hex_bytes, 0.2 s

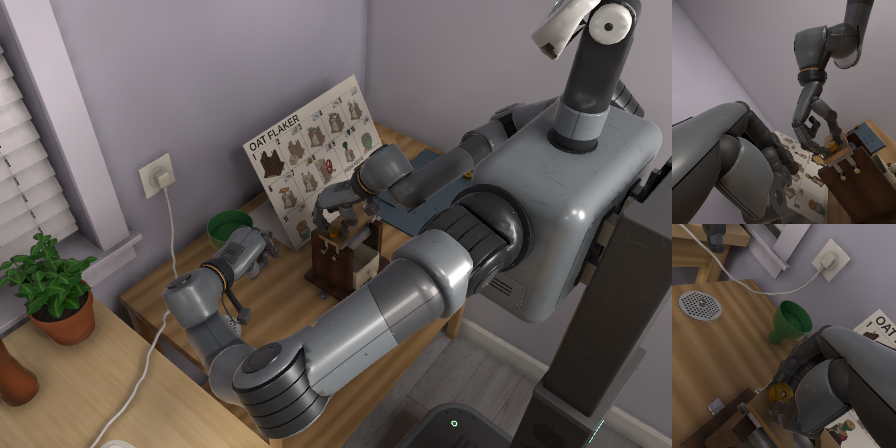R -4 900 914, -1 100 -1, -94 0 34, 17, tips 15 30 123, 25 64 124, 6 64 124, -14 42 57. L -128 845 791, 33 74 58, -36 67 -65, 0, tips 23 -44 80, 24 -48 124, 6 -44 75, -13 -40 67. Base. Camera 1090, 0 69 72, 100 0 0

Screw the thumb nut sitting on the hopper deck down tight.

800800800800800800F527C06B488680C88982E800898845800800800800800800800800800FFF800800800800800800800800800800800800800800800
